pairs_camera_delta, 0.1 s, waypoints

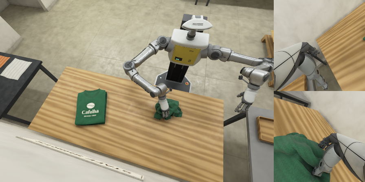R 241 166 1188, 6 46 89, 24 86 -45, 86, tips 10 0 134, 25 102 136, 6 102 135, -11 102 131. L 734 88 990, 6 45 89, 30 -86 42, 104, tips 9 10 133, 25 -112 135, 7 -113 135, -11 -113 131. Base. Camera 1220, -6 -45 -89

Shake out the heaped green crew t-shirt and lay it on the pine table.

R: position x=+0 y=+0 z=+0 rotation rx=-0.1 ry=+0.0 rz=+0.0 grip=-20 thumb thumb_x=+0 thumb_y=+14 thumb_z=+0 index index_x=+0 index_y=-8 index_z=+1 middle middle_x=+0 middle_y=-6 middle_z=+0 ring ring_x=+0 ring_y=-7 ring_z=+0 | L: position x=+0 y=+0 z=+0 rotation rx=-0.1 ry=+0.0 rz=+0.0 | base forward=+0 left=+0 turn_left=+0.0
